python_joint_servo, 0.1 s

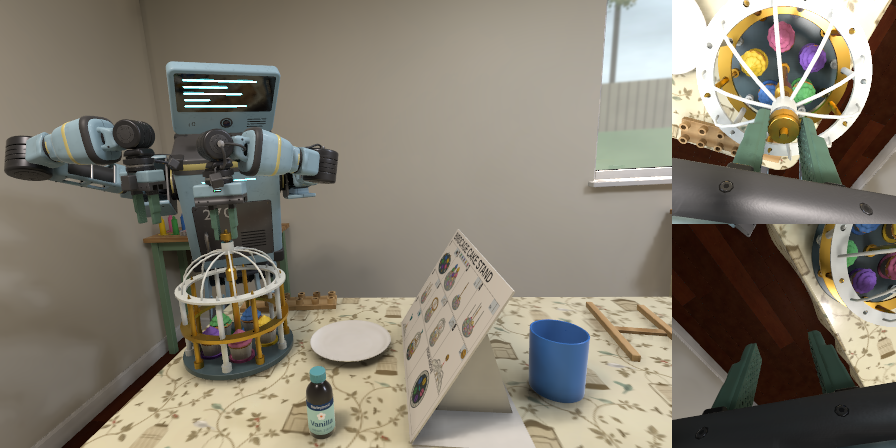R joints 139 49 -94 120 -67 95 -65, 397 -202 342, -1 0 -100, 69 72 0, 46. L joints 118 6 -78 76 91 -103 -124, 514 -16 302, 0 0 -100, -25 -97 0, 28. Torso joints 434. Base. Camera 1389 22 470, -95 26 -19, 27 96 -6
right.servo_j([2.426, 0.852, -1.636, 2.088, -1.171, 1.659, -1.134])
right.gripper.move(0.046)
left.servo_j([2.060, 0.104, -1.368, 1.330, 1.596, -1.795, -2.158])
left.gripper.move(0.028)
torso.move(0.434)
base.move(0.000, 0.000, 0.000)

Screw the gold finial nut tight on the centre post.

right.servo_j([2.425, 0.853, -1.637, 2.088, -1.172, 1.659, -1.135])
left.servo_j([2.051, 0.099, -1.357, 1.325, 1.589, -1.804, -2.623])
left.gripper.move(0.024)
